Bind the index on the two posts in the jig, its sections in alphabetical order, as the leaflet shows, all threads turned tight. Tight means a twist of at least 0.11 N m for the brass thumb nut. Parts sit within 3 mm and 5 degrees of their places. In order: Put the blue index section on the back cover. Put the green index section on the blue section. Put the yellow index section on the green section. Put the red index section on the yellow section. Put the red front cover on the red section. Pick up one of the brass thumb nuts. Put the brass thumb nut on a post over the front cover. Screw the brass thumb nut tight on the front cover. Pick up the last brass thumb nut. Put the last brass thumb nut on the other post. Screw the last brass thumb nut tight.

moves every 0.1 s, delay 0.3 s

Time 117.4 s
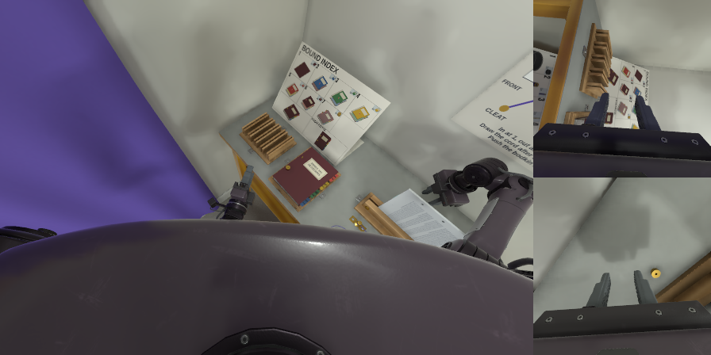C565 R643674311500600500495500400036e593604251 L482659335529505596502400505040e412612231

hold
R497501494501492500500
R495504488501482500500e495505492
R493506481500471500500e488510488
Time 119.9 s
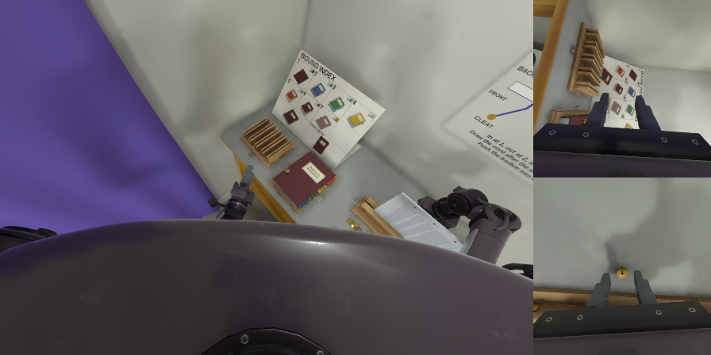C565 R637691295500600500575500434036e586610235 L482659335529505596502400505040e412612231

R499498499e502484501 L499485499e501485501
Re502487501 L499488499e501489501
L499491499e500492501
L499495499e500496500
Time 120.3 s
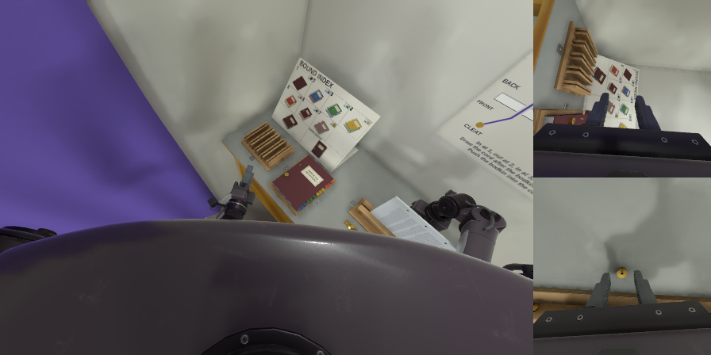C565 R637698295500600500575500434036e588609235 L482659335529505596502400505040e412612231

hold
hold
hold
R498504499
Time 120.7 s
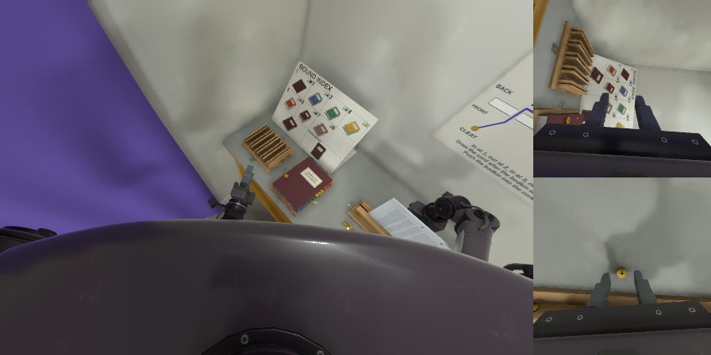C565 R637700295500600500575500434036e588609235 L482659335529505596502400505040e412612231

R498510499
R499512499
R499510499
R499505499
R499501499
